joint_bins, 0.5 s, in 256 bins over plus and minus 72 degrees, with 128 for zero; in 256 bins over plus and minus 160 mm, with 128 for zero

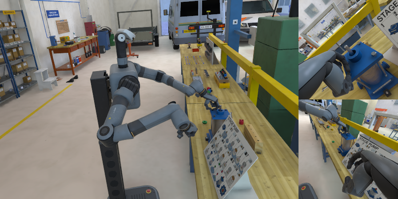R joints -36 48 41 131 100 -81 -12, 330 -382 283, -17 38 -91, 91 42 1, 11, tips 17 28 107, 26 65 108, 6 44 75, -13 40 67. L joints 59 34 -69 91 32 -59 59, 654 -15 224, 7 -2 -100, -95 31 -8, 2, tips 18 -32 107, 25 -57 108, 6 -44 74, -13 -40 66. Torso joints 802. Base. Camera 34 -1383 933, 11 92 -38, 99 -15 -7

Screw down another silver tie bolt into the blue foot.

128 128 128 128 128 128 128 29 128 128 128 128 128 128 128 128 128 128 128 128 129 106 130 115 108 79 184 24 128 130 128 129 126 128 128 128 128 128 128 128 127 128 128 128
